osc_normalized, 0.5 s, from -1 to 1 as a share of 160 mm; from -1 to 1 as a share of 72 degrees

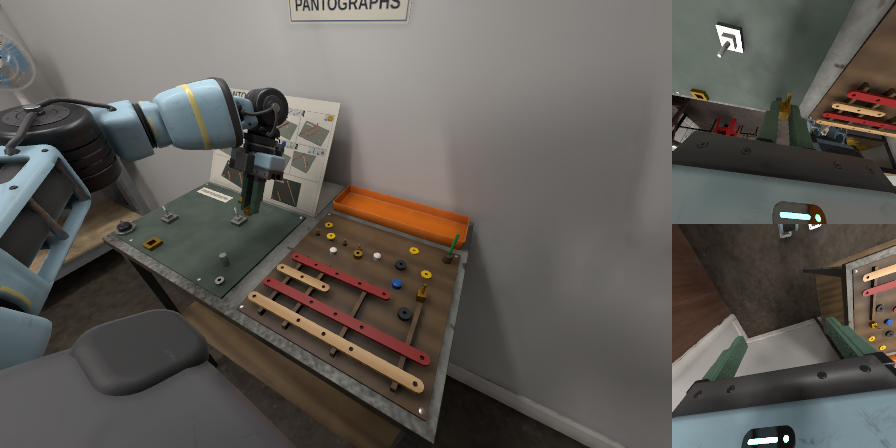R 384 -198 228, 0 0 -100, 0 100 0, 110. L 473 458 99, -46 -3 -89, 7 -100 0, 15. Base. Head 34 39. Camera 210 48 413, 64 44 -63, 56 -83 0

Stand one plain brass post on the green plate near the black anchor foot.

[0.000, 0.000, 0.000, 0.000, 0.000, 0.000, -1.00, 0.020, 0.035, 0.087, 0.247, -0.123, 0.204, 1.00, 0.000, 0.000, 0.000, 0.000, 0.000]
